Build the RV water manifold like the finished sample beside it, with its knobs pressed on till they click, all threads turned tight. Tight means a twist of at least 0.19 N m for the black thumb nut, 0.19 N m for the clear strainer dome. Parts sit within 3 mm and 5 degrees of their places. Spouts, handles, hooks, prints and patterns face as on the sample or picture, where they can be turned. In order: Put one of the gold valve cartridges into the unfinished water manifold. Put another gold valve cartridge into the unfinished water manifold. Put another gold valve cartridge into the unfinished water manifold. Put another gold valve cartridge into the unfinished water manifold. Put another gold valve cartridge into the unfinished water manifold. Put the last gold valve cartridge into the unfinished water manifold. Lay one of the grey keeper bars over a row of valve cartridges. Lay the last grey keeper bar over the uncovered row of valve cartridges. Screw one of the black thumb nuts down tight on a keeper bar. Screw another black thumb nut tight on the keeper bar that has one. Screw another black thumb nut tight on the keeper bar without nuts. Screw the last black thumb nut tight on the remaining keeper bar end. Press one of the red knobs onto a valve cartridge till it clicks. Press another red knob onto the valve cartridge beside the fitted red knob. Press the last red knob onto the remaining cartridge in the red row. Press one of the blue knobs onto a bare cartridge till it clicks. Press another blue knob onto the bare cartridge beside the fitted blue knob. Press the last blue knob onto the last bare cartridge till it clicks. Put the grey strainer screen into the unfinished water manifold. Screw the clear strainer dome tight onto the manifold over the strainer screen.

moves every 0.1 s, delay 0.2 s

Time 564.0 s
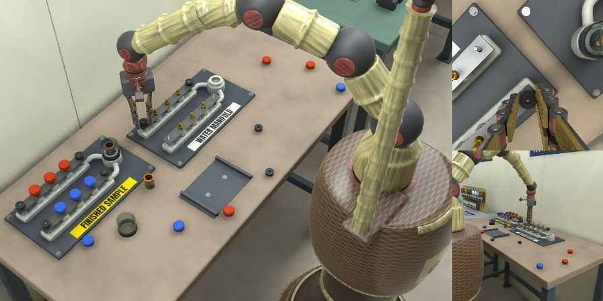C550 R434841563500600500401499488024e519715530

R502499501500555499500
R502499501500552500500
R502499500500547500500
R502499501500542500500
R503499501500537500500
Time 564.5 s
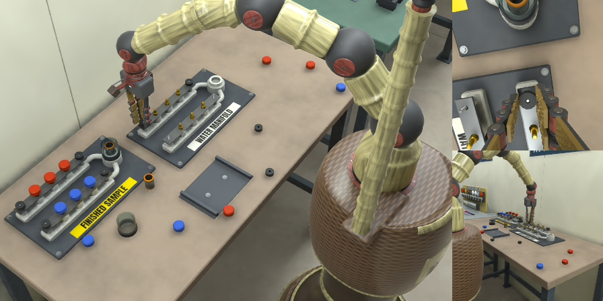C550 R434841562500600500434500575024e519715530

R503499501500531500500
R502498500501526500500
R502498501501516499500
R503498501500507500500
Re492503503
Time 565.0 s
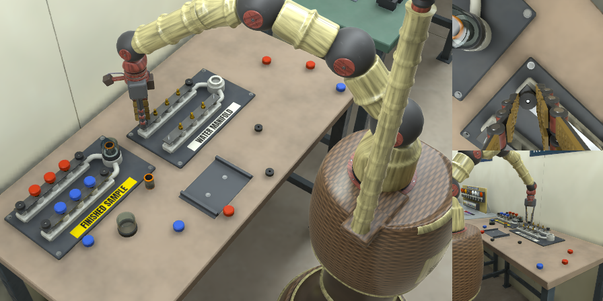C550 R433841562499600500489500599024e519715530

hold
hold
R503498501500500500513
hold
hold
hold
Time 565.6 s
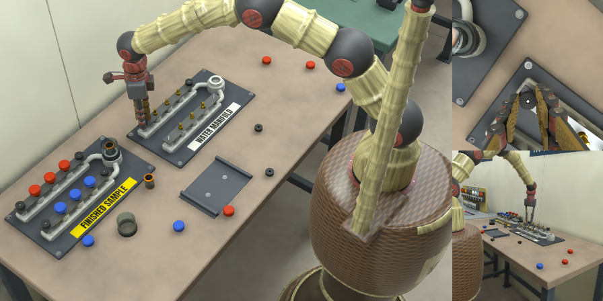C550 R434841562499600500495500600024e519715530

hold
hold
hold
R501498499
hold
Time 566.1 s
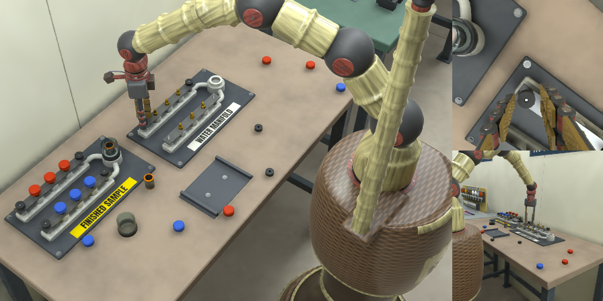C550 R434841563499600500495500600037e519715530

hold
hold
R502490500
R502483500
R505477500500498500500
R511479500500495500503
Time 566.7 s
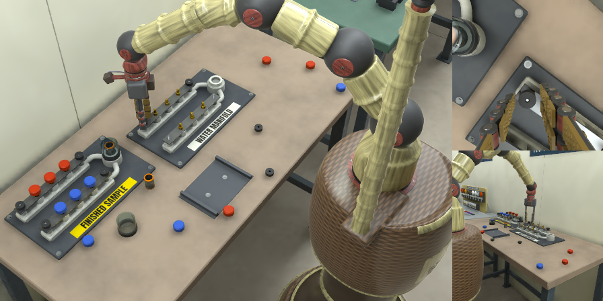C550 R434840563500600500495500600037e519714530

R521482502500490500500
R531488503500485500500
R537492503500483500500
R538495503500482500500
R537497503500482499500
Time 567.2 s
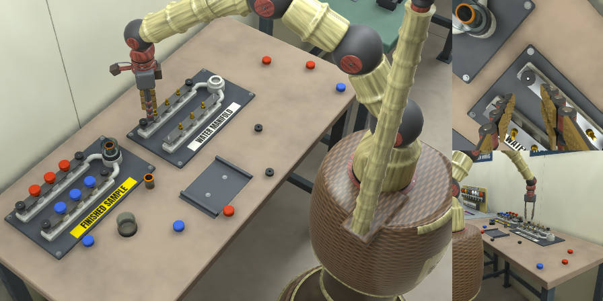C550 R441831563499600500481500598040e526705529

R537499503500481499500
R537499503500481499500
R538500503500482499500
R537500503500482500500
R538502503500482500500
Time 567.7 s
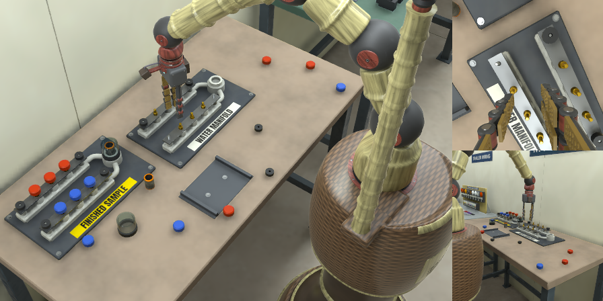C550 R461830565499600500449499586040e538696528

R537501503500482499500
R537502504500482499500
R537502504500482500500
R538503503500482500500
R538503503500481499500
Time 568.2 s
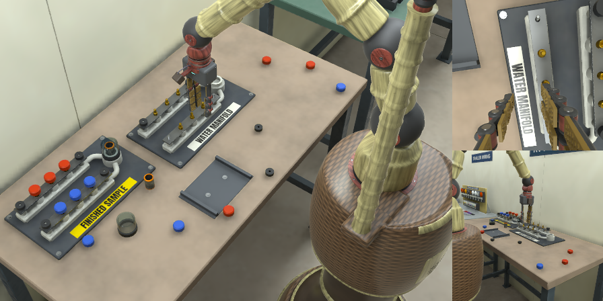C550 R480832566499600500424499565040e548690528

R537503503500481499500
R537504503500482499500
R537504503500482500500
R537505503500482500500
R537506503500482500500
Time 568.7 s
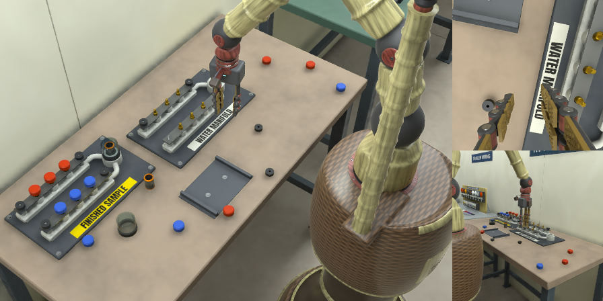C550 R499834568499600500407499536040e558686528

R536506503500482499500
R534506503500483499500
R527507502500487499500
R518506502501491500500
R509503501
